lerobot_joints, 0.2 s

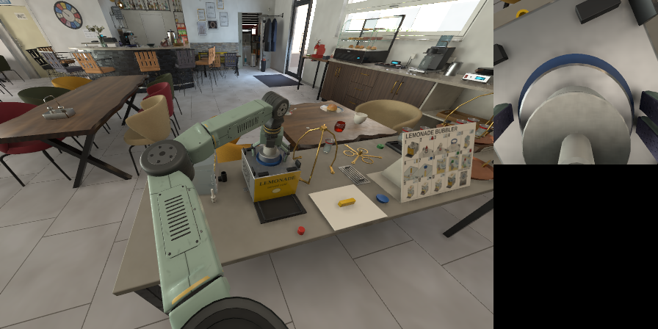R joints -24 103 82 86 86 90 -43, 799 -206 159, 20 -7 -98, -34 -94 0, 120. Torso joints 598. Base. Camera 241 -14 579, 77 -13 -62, -16 -99 0
{"j1.pos": -24.3, "j2.pos": 102.8, "j3.pos": 82.5, "j4.pos": 85.6, "j5.pos": 86.1, "j6.pos": 89.6, "j7.pos": -42.7, "grip.pos": 100, "t1.pos": 598.0, "forward.pos": 0.0, "left.pos": 0.0, "turn_left.pos": 0.0}

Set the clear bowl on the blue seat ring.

{"j1.pos": -23.7, "j2.pos": 105.0, "j3.pos": 80.8, "j4.pos": 83.6, "j5.pos": 84.2, "j6.pos": 91.7, "j7.pos": -41.8, "grip.pos": 100, "t1.pos": 598.0, "forward.pos": -0.1, "left.pos": 0.1, "turn_left.pos": 0.0}
